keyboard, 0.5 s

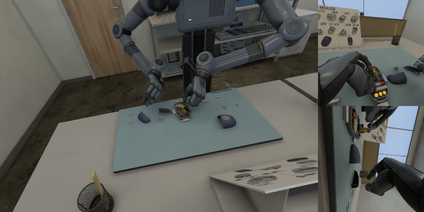R -121 428 564, -65 46 -61, 53 -31 -79, 4, tips 17 32 124, 25 61 125, 6 43 75, -13 40 66. L 57 458 553, -63 76 -15, -18 4 98, 6, tips 17 -30 107, 25 -62 109, 6 -44 75, -13 -40 66. Base. Camera 1259, -9 63 77, 99 14 0

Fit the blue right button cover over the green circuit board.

R> a13 r19 s9 i22 q17 l5
